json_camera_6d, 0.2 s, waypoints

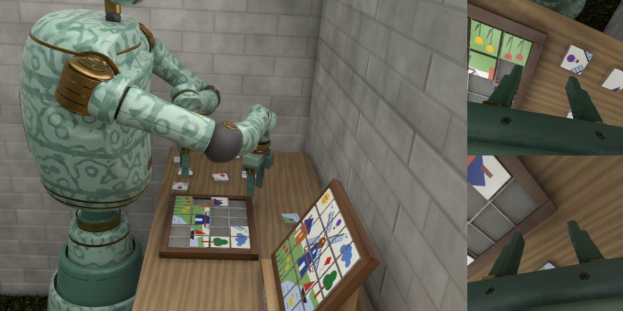R 62 96 1432, -5 92 40, 41 -34 85, 60. L -145 35 1442, -6 91 40, -16 -40 90, 60. Base. Camera 1504, 5 -91 -40
{"right": {"position": [0.062, 0.096, 1.432], "rotation": [-0.911, -0.207, 0.355, 0.408, -0.342, 0.846], "gripper": 0.060}, "left": {"position": [-0.145, 0.035, 1.442], "rotation": [-0.985, 0.011, -0.173, -0.163, -0.404, 0.900], "gripper": 0.060}, "base": [0.000, 0.000, 0.000]}

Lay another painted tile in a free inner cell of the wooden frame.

{"right": {"position": [0.062, 0.096, 1.432], "rotation": [-0.912, -0.207, 0.355, 0.408, -0.342, 0.846], "gripper": 0.060}, "left": {"position": [-0.145, 0.035, 1.442], "rotation": [-0.985, 0.011, -0.173, -0.163, -0.403, 0.900], "gripper": 0.060}, "base": [-0.002, -0.014, 0.105]}
